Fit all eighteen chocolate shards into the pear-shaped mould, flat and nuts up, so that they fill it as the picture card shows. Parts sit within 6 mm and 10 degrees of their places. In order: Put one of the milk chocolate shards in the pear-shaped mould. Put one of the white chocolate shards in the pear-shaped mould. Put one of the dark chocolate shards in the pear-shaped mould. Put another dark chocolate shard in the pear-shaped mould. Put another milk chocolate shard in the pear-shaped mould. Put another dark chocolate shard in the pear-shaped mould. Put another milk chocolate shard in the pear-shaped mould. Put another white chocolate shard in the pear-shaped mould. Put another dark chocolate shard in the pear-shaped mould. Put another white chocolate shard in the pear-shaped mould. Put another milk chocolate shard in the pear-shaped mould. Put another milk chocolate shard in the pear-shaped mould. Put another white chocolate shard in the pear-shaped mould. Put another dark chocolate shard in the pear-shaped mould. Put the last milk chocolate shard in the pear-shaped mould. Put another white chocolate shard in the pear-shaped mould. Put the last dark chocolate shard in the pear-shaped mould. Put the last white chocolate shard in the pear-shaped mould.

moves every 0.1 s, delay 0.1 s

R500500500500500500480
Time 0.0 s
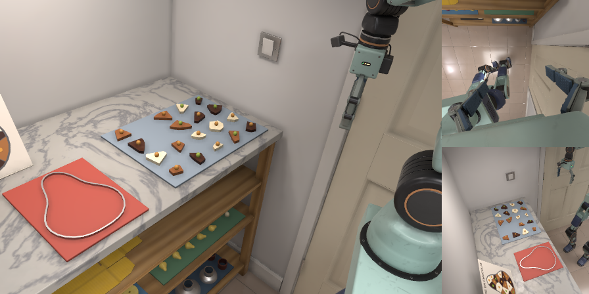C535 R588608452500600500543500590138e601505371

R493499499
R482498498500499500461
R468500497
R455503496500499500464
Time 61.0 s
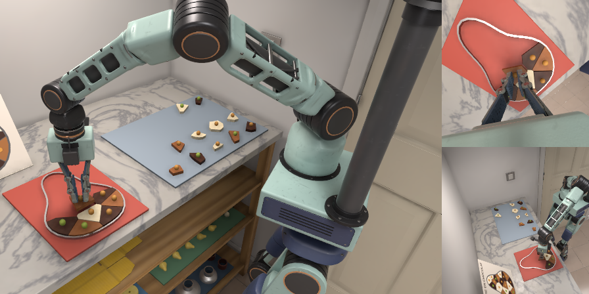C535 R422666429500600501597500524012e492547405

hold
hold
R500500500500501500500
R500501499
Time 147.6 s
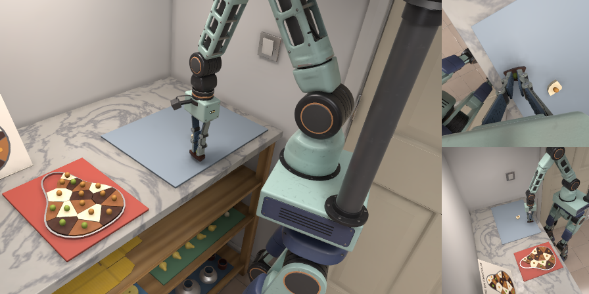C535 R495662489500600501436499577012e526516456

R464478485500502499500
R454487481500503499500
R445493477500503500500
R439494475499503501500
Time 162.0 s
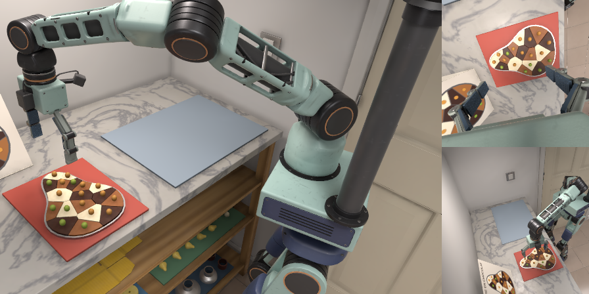C535 R408638437500600501577501437138e490549409

hold
hold
hold
hold
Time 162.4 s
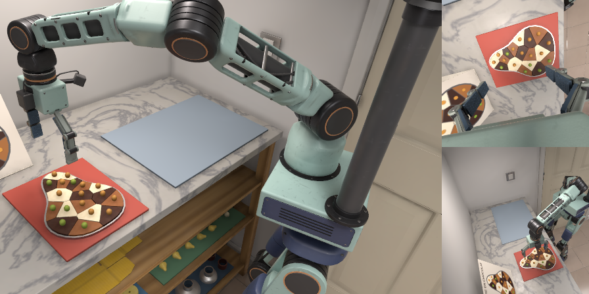C535 R408638437500600500577500437138e490549409

hold
hold
hold
hold
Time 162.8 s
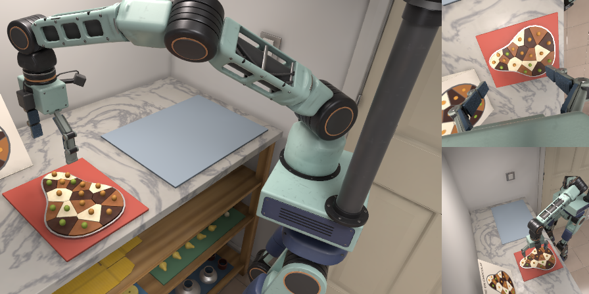C535 R408638437500600500577500437138e490549409

done
